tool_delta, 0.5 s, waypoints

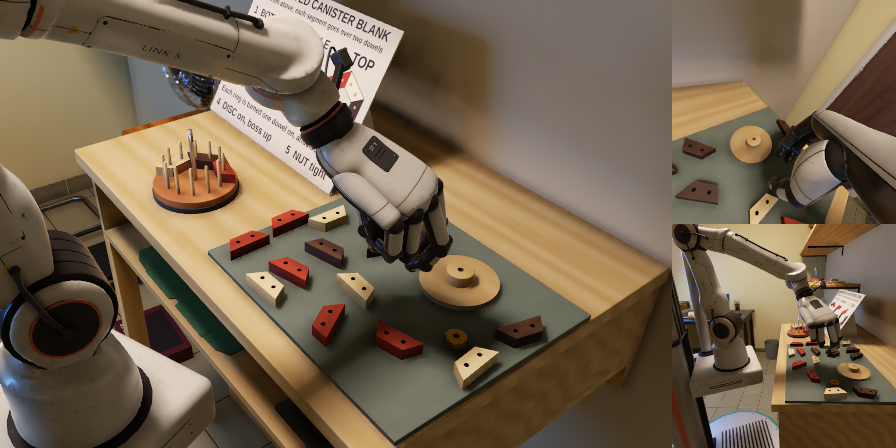R 90 554 741, 7 99 16, 89 2 -46, 34, tips 21 39 177, 34 95 178, 9 95 178, -14 57 93, -31 55 85. Base. Camera 661, 1 57 82, 100 -2 0

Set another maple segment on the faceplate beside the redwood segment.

R415631520492499536501t500500500i500500500r500500500l501500500
